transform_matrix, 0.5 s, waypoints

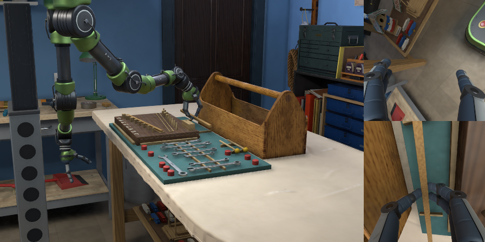R 708 109 1026, 15 0 -99, -99 2 -15, 7, tips 0 -11 145, 12 13 147, -12 13 147. L 161 452 679, 54 2 -84, -74 -47 -49, 126, tips 0 75 145, 12 -74 147, -12 -74 147. Base. Camera -150 -1919 1528, 35 91 -23, 93 -36 0
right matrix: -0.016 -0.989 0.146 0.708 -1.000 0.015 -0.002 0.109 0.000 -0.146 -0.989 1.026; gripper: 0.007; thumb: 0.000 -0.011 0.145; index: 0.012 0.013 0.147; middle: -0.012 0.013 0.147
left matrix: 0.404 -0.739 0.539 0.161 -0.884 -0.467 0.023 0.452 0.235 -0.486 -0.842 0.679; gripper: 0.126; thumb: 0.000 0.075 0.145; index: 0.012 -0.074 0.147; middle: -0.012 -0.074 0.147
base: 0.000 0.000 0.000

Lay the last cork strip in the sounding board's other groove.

right matrix: -0.122 -0.992 0.036 0.583 -0.992 0.121 -0.026 0.103 0.022 -0.039 -0.999 1.077; gripper: 0.000; thumb: 0.000 0.002 0.138; index: 0.012 0.000 0.142; middle: -0.012 -0.001 0.141
left matrix: 0.404 -0.745 0.530 0.161 -0.884 -0.467 0.016 0.451 0.236 -0.475 -0.848 0.680
